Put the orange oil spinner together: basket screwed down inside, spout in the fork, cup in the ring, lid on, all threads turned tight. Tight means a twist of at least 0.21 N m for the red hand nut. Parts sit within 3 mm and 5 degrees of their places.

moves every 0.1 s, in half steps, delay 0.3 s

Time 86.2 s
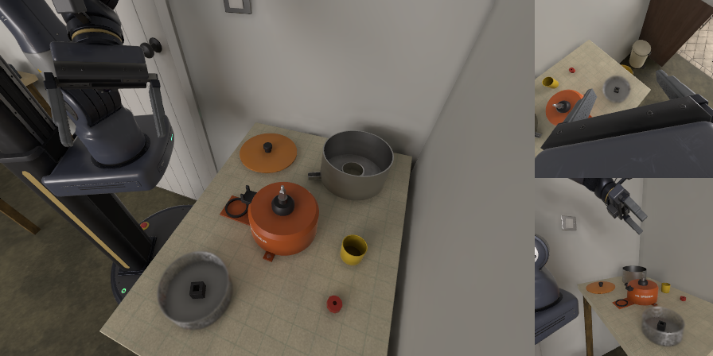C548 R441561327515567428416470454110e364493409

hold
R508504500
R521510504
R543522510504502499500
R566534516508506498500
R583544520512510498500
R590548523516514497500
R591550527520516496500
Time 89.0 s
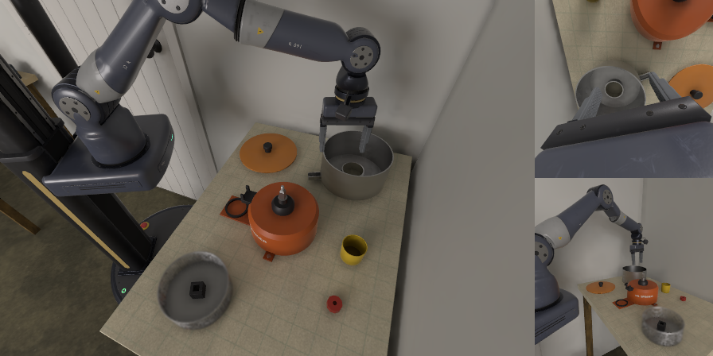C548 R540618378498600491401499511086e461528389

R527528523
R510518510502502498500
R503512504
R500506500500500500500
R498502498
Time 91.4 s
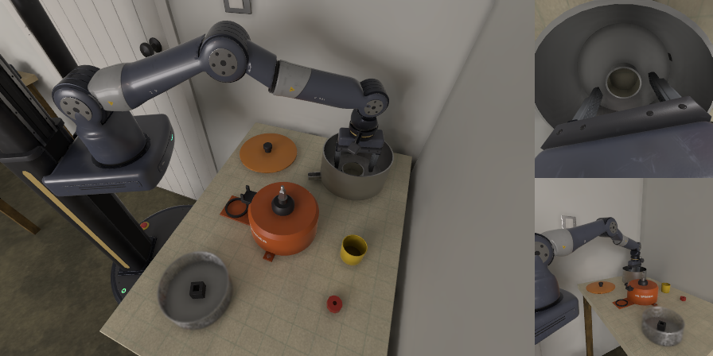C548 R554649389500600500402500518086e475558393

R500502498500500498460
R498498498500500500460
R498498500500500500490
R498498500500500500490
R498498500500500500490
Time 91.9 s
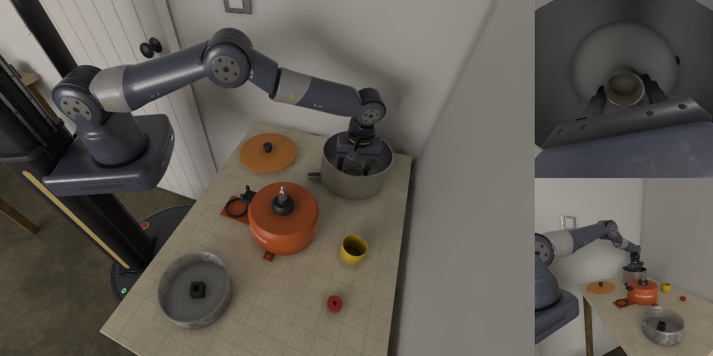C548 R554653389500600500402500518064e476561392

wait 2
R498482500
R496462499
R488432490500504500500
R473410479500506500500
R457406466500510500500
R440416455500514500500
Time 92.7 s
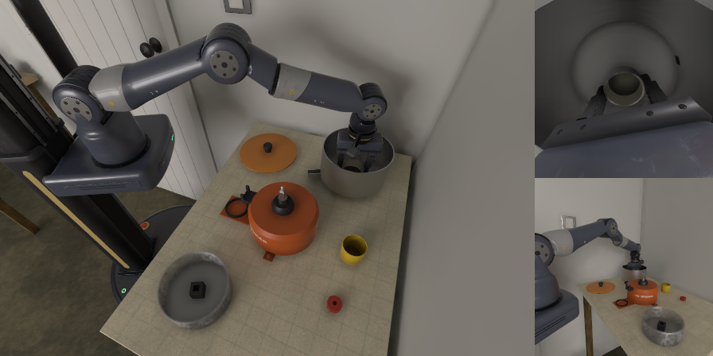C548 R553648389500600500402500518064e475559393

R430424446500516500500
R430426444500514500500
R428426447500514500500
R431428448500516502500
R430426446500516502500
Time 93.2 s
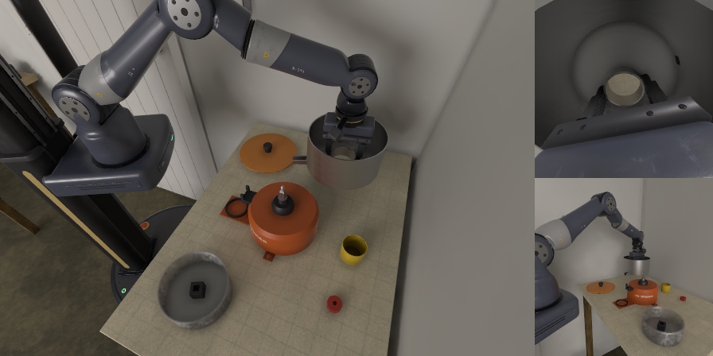C548 R539626378500600500404500530064e464534388

R430426444500514500500
R428426447500514500500
R428428447500516500500
R430438444500514502500
R432452446500512502500
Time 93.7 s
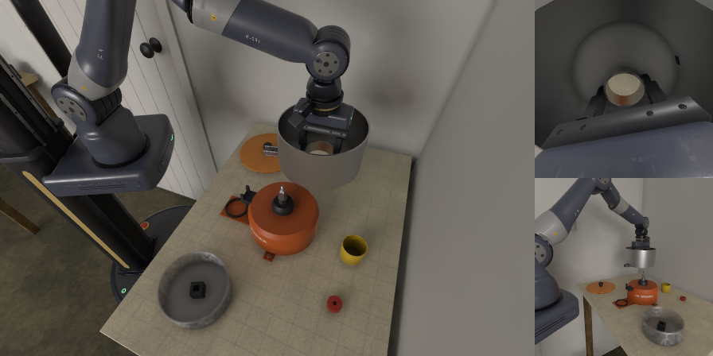C548 R520607363500600500410500543064e447514382

R442484454500512500500
R455520466500510500500
R471560477500508500500
R483586487500508500500
R491588496
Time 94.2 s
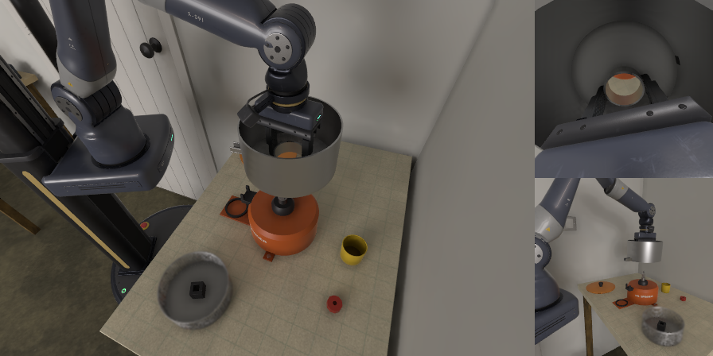C548 R503598350500600500416500554064e432503379

R498572498
R498548500
R498528500
R498512500
R498506500
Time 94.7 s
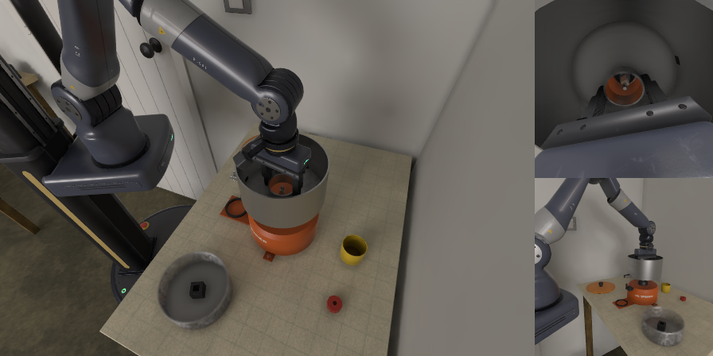C548 R500619347500600500418500557064e438508374

R498502500
R498500500
hold
hold
hold
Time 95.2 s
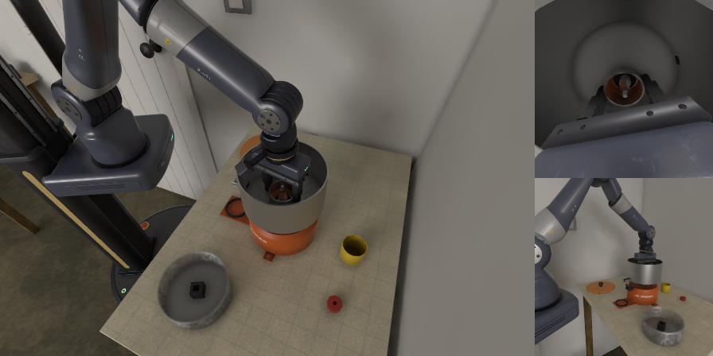C548 R500623347500600500418500557064e440510373

R496504503
R496514503500502500500
R498520502
R498522500
R498522500
R498516500
R498510500
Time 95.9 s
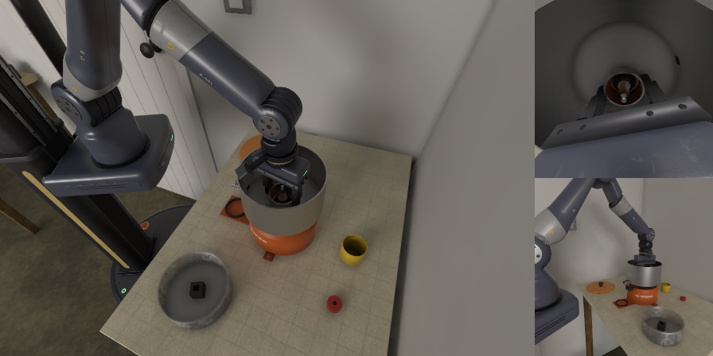C548 R500626348500600500419500558064e441511373

R498506500
hold
hold
hold
R498498500500500500516
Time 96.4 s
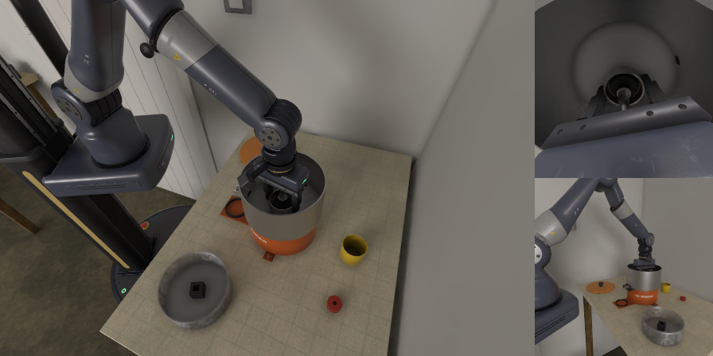C548 R500631348500600500419500558064e444514372

hold
hold
hold
R498492500
R498478500
R498452498500498500500
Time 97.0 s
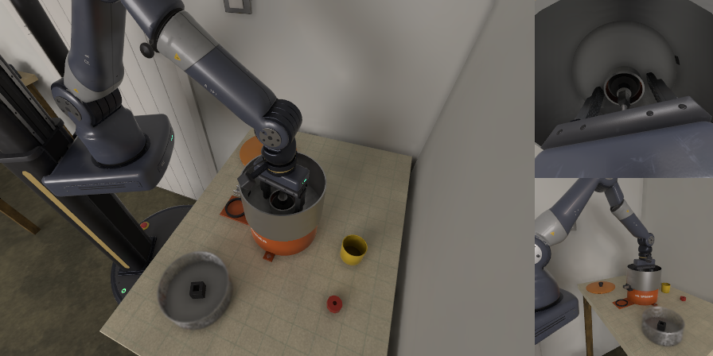C548 R500631348500600500419500558080e444514372

R493426497500496500500
R484410489500492500500
R469406476500484500500
R451418459500478500500
R434436446500476500500
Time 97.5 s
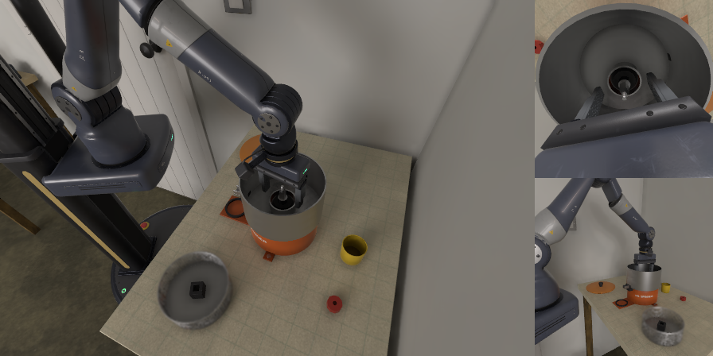C548 R500622348500600500418500557080e439509373

R424458435498476500470
R419480430498476502500
R419504430498476502500
R421526432500476500500
R427548437500474500500
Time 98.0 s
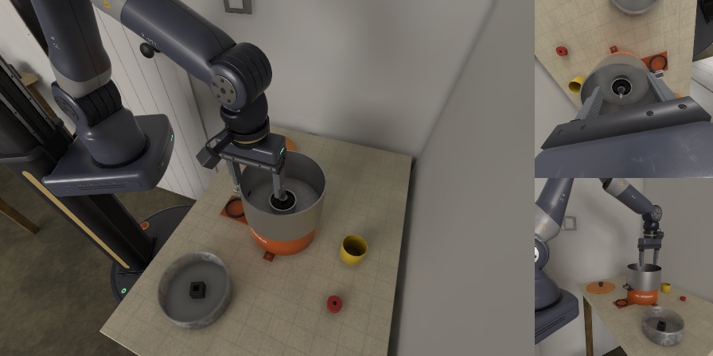C548 R486602336501600500408501540080e424500373

R434566446498474500500
R441576450498476500500
R443580450498476500500
R446578452498476502500
R449570457498480502500
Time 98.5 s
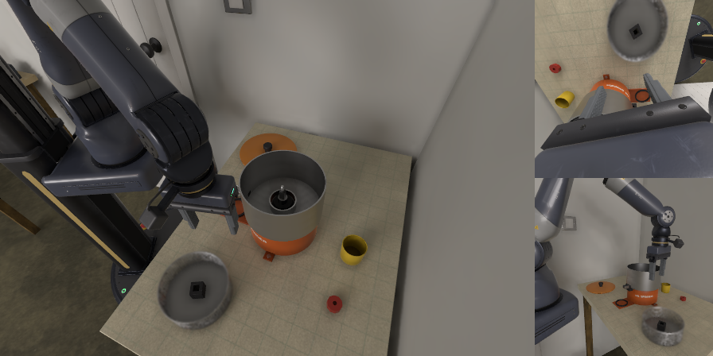C548 R466611318500600501402500517065e418501365

R459560467498486500500
R474544481498492500500
R488528492
R497516496
R500508500
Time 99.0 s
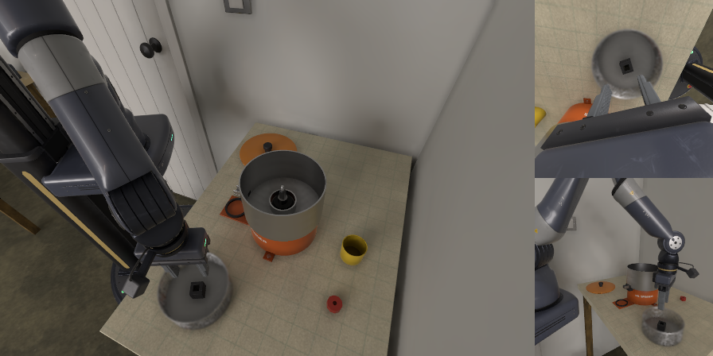C548 R452631306500600500400500498050e420509351

hold
hold
hold
hold
hold
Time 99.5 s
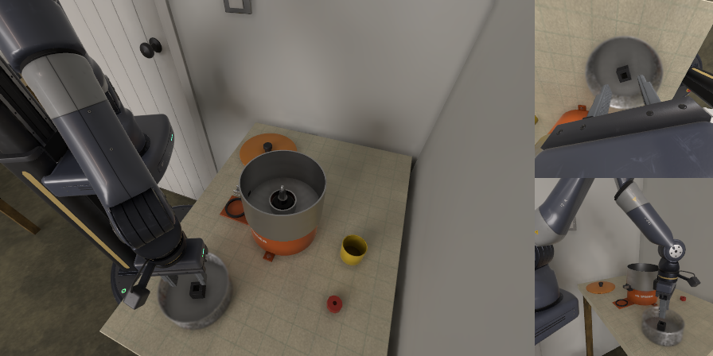C548 R451636305499600500400499497050e421511348

hold
R500500502
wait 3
R498512502
R499530504
R501554504
R500568502500500498500
R500560502
R500540502500500500460
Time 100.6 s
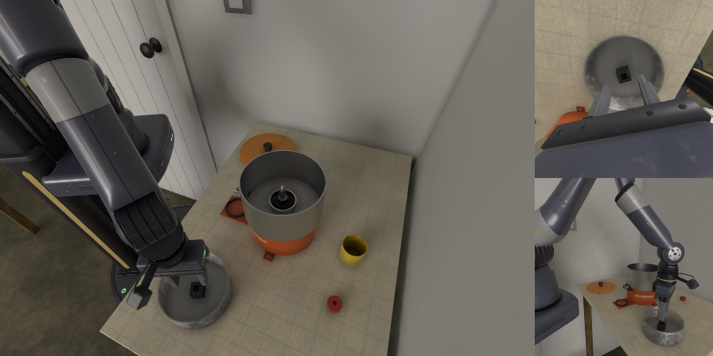C548 R451639306499600500400499497050e422512346

R500522500500500500460
R498512500500500500460
R498504500500500500465
hold
hold
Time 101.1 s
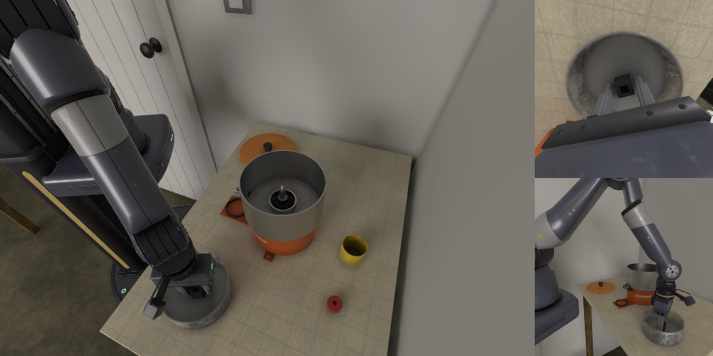C548 R451653306500600500400500497035e426521340

R500486502
R500466502
R498432502500504498500
R498406502500508500500
R500390502500512500500
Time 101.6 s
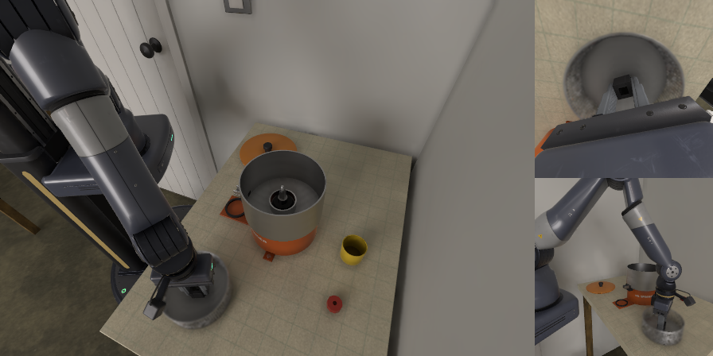C548 R451651306500600500400500497028e426520340

R505390505500514500500
R515390515500516500500
R527394525500516500500
R544406538502518500500
R557420550502518500500
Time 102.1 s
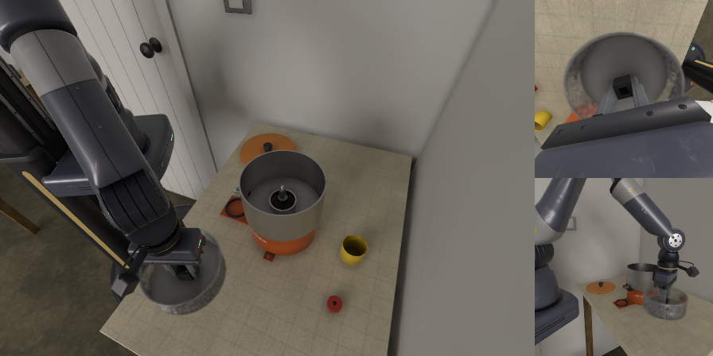C548 R452625307500600500400500507028e418507352

R569434560500516500500
R576446565500516500500
R579462568502516500500
R581474570502518498500
R584488573502518498500
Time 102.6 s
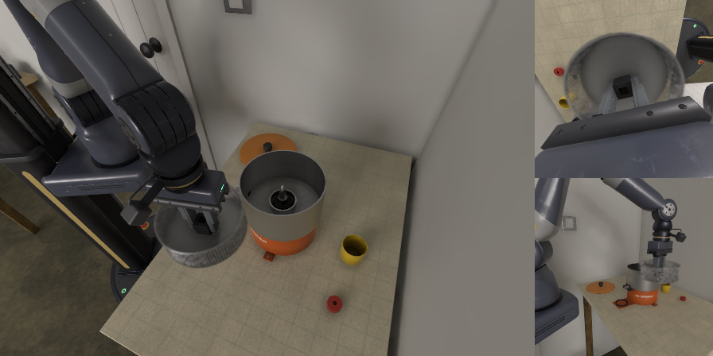C548 R466603319500600499403500523028e415498367

R583498571502516500500
R581508570500512500500
R576516565500508500500
R556528548
R534538530
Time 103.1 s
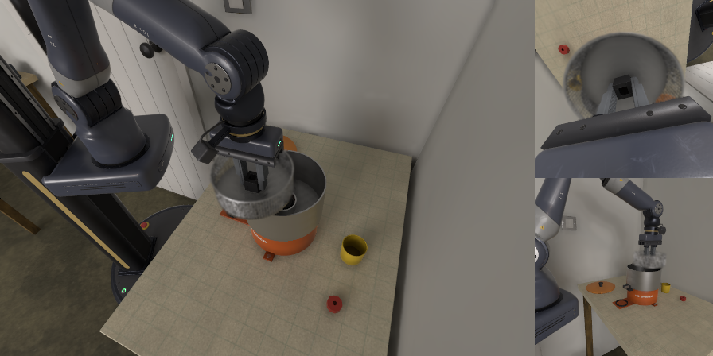C548 R489599338500600500408500538028e423499374

R515534515
R503524506
R498516500
R498510498
R498504498
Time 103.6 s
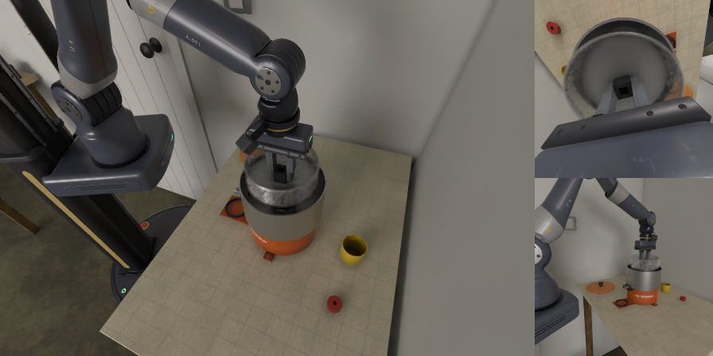C548 R500607348499600500408500540028e433505376

hold
hold
R498498500
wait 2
R500508502500504498500
R500518502
R500524500500502500500
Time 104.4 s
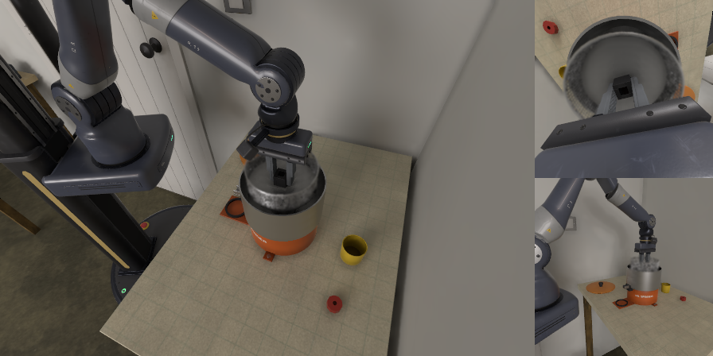C548 R500610348500600500408500540028e435505376

R500528500
R500530500
R498528500
R498526500
R498522500
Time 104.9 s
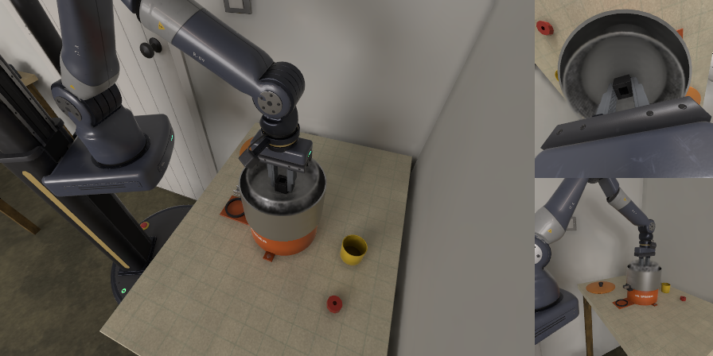C548 R501616348500600500409500542028e437507375

R498516500
R498510500
hold
hold
R498500500500500500518
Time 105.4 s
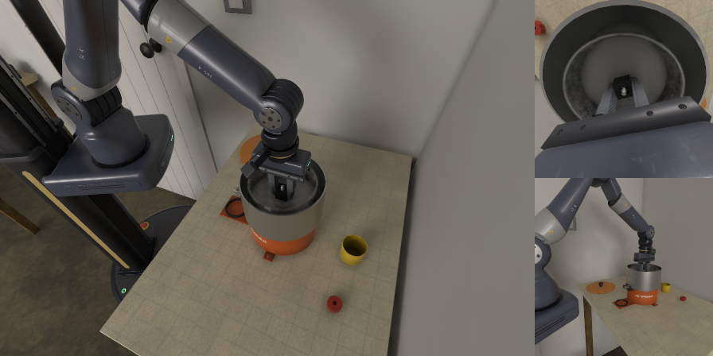C548 R500623348500600500409500542028e440510374

hold
hold
hold
hold
hold
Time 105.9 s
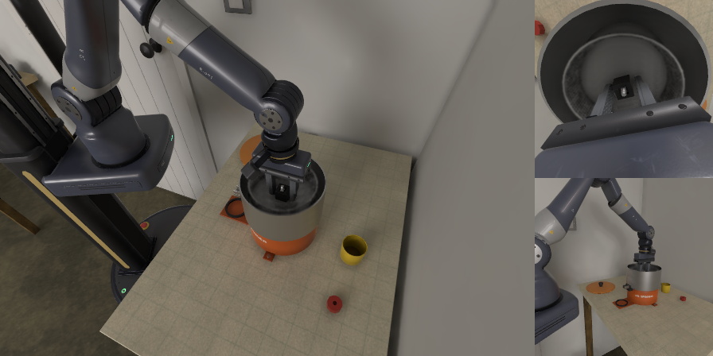C548 R500623348500600500409500542045e440510374

R500490500
R500476500
R499452496
R502424489
R511408473
R519410453500496500500
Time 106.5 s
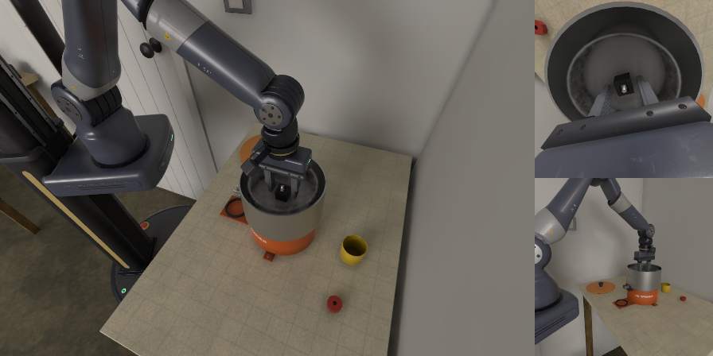C548 R501620348500600500409500542046e439509374

R529426431500494500500
R538446413500494500500
R542474404500494500500
R544500402500494500500
R542530410500494500500
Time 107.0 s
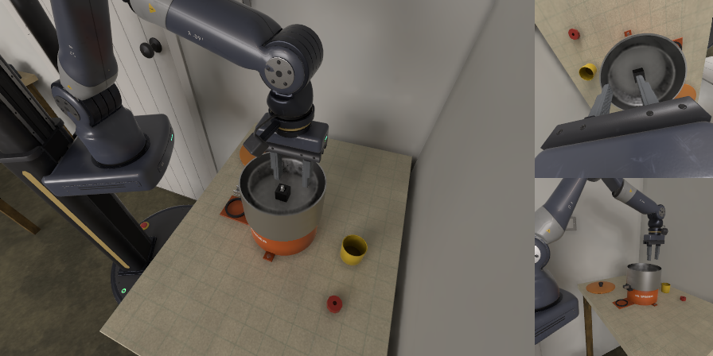C548 R506598336500600500408500539046e435507372

R537558419500494500500
R532576426498494498500
R529584431498494498500
R527588438500494498500
R524594446500494498500
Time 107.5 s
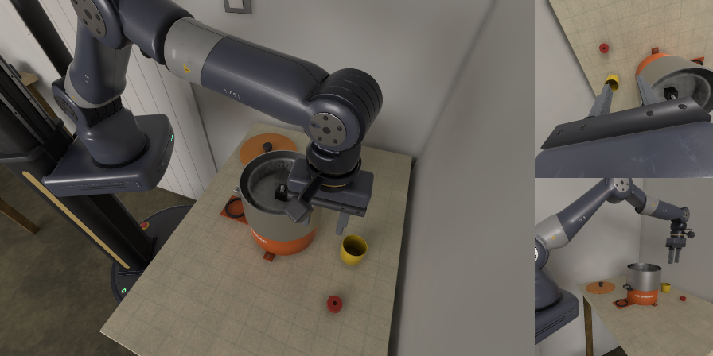C548 R518604312500600501406499534046e447525357

R519596462498494498500
R511598475498496500500
R506588487
R501562496500498498500
R500534500
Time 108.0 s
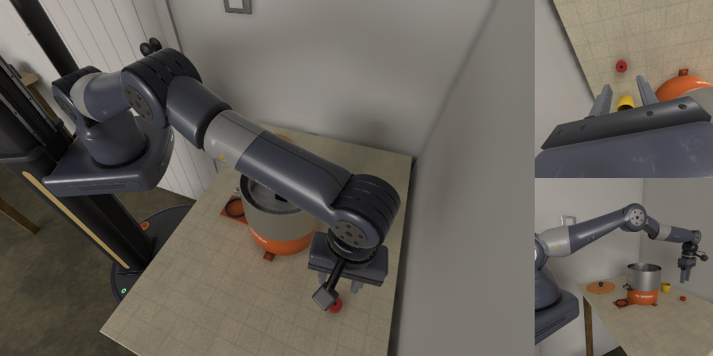C548 R524630297500600500404500529046e457551346

R498518502
R498508502
hold
hold
hold
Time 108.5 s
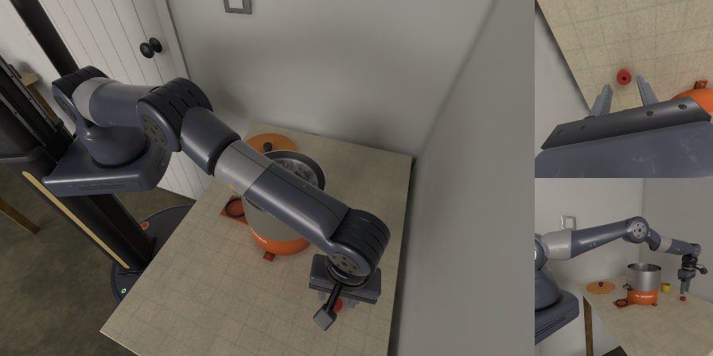C548 R525643296500600500404500528046e459562344

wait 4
R498506502500494500500
R499516504500486500500
R501528504498476500500
R501536504498470500500
R498534502500478500500
R498528500500490500460
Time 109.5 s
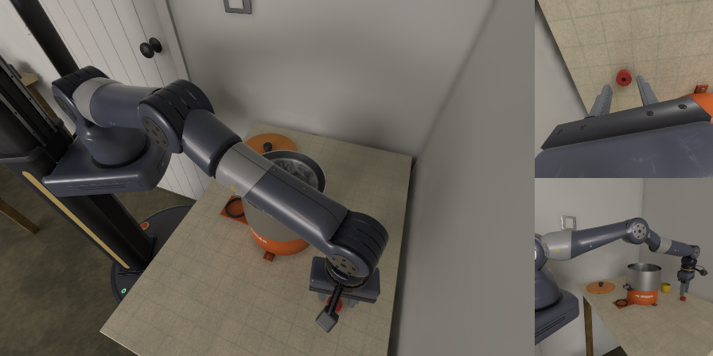C548 R525646297500600500402500520046e459562344

R498518500500496500460
R500508502500498500460
R498502500500500500465
hold
hold
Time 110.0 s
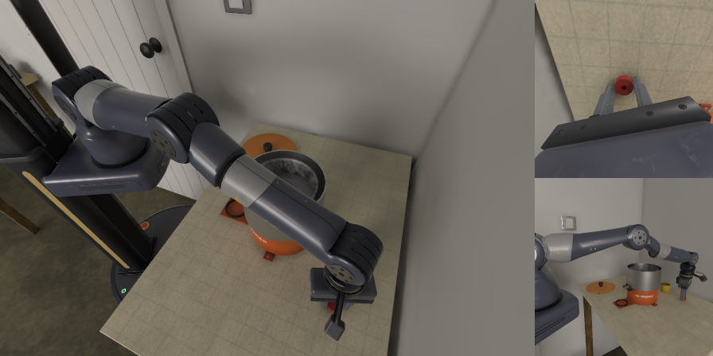C548 R525653297500600500400500506031e460568344

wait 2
R496488501
R496470503
R496440503500496498500
R497416507500488498500
R491402514500478500500
R487402525500470502500
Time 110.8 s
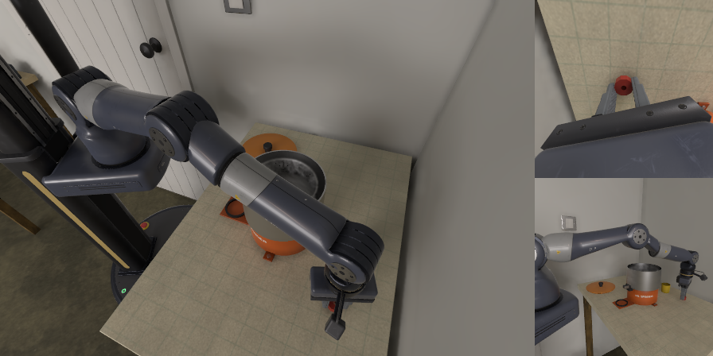C548 R525651297500600500400500507029e460566344

R481402536500468502500
R476406545500466500500
R472412554500466500500
R469418561500466500500
R468422565500466500500
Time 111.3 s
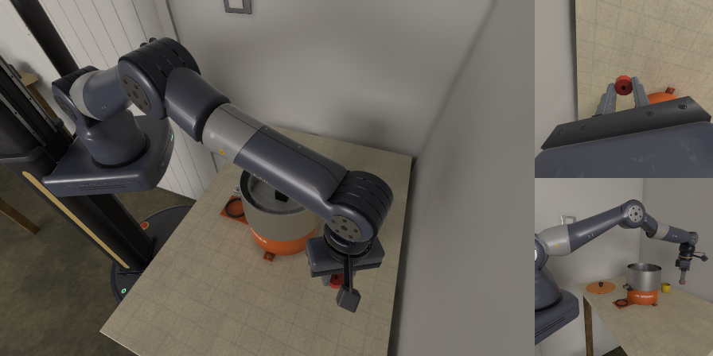C548 R523626302500600500401500485029e456545348

R464428568500466500500
R460448579500466502500
R456472586500468502500
R456498590500468500500
R456518588500468500500
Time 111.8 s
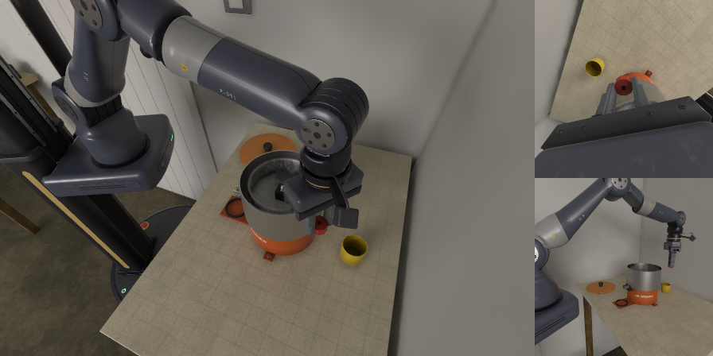C548 R515604318501600500411501454029e445520361

R461528581500474500500
R466528568502482500500
R478524545502490500500
R486522523
R494516509
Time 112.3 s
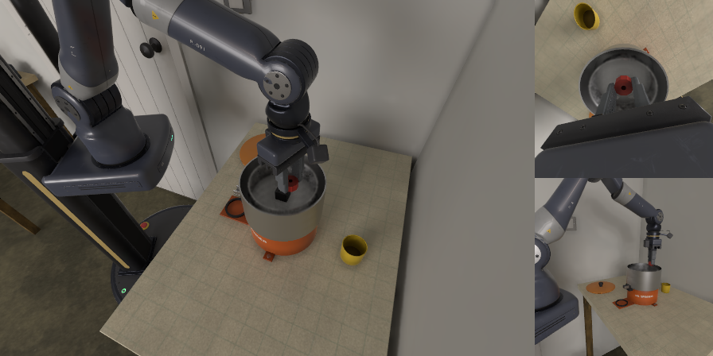C548 R503605342500600499428500430029e435506374

R498510502
R500504500
hold
hold
hold
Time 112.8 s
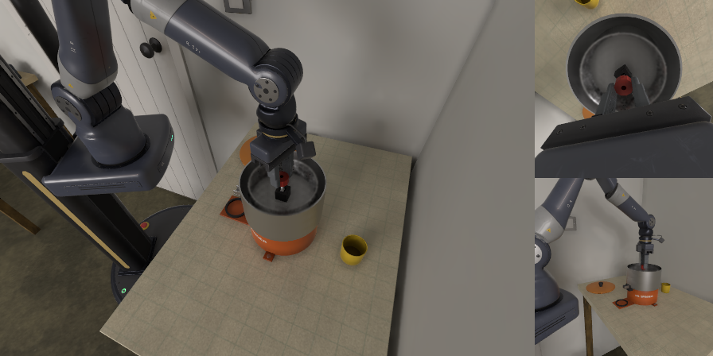C548 R500610348500600500432500427029e434505376

hold
R498500498
hold
hold
R500500500
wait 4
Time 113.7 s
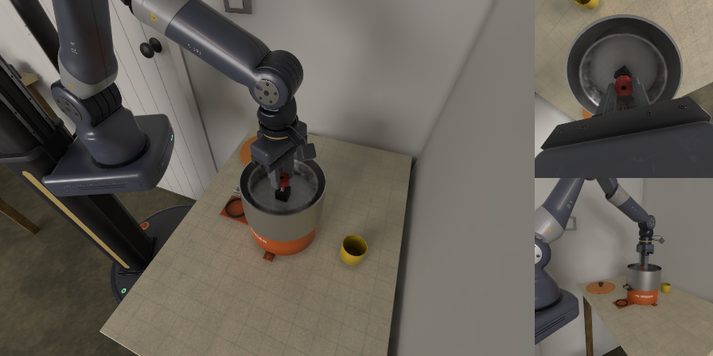C548 R500611348501600500432500427029e435506376

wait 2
R498506500
R496512501
R496514501
R498512500
R500510500
R500508500
R498504500500500500500
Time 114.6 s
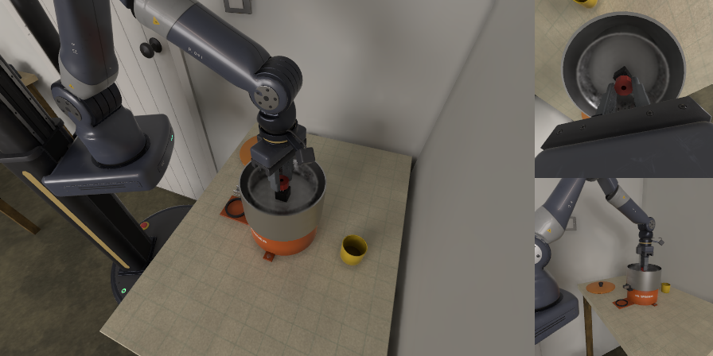C548 R500613348501600500432501427029e435506375

hold
hold
R498504500500522500500
R498504500500550500500
R498504498500576500500
R498504498502596500500
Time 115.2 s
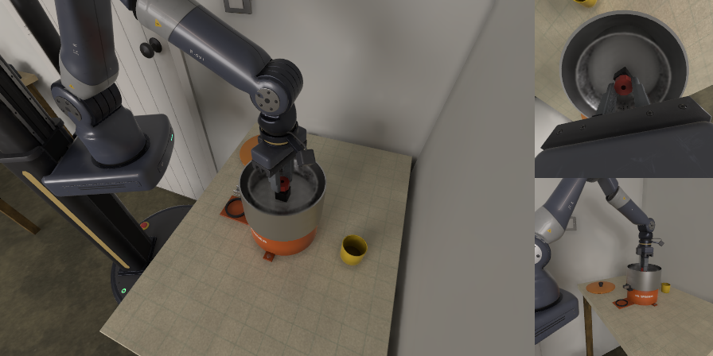C548 R500614348500600500432500427029e436507375

R498504498502606500500
R498504498502610500500
R498504498502610500500
R496504499502610500500
R496504499502610500500
